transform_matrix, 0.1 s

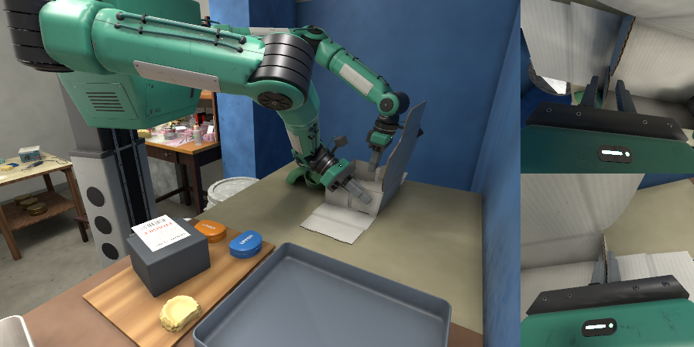R 630 78 51, 81 -26 -52, -31 -95 -1, 2. L 655 314 60, -16 6 -99, -30 -95 0, 30. Base. Camera 579 -649 396, -30 88 -37, 95 31 -3
right matrix: 0.492 -0.311 0.813 0.630 -0.167 -0.950 -0.262 0.078 0.854 -0.007 -0.520 0.051; gripper: 0.002
left matrix: 0.939 -0.304 -0.159 0.655 -0.299 -0.953 0.056 0.314 -0.168 -0.005 -0.986 0.060; gripper: 0.030
base: 0.000 0.000 0.000

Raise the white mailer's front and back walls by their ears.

right matrix: 0.491 -0.310 0.814 0.630 -0.163 -0.951 -0.264 0.077 0.856 -0.003 -0.517 0.043; gripper: 0.004
left matrix: 0.940 -0.313 -0.134 0.663 -0.313 -0.950 0.020 0.323 -0.134 0.023 -0.991 0.094
